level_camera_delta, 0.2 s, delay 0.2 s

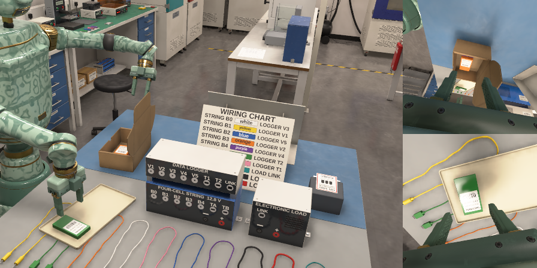R -370 788 983, 0 100 1, 48 -1 88, 72. L -245 677 1661, -11 81 -57, 98 0 -20, 50. Base. Camera 893, 2 46 89, 100 -5 0

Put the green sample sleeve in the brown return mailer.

R498519502499500500500 L500500500 B500500500
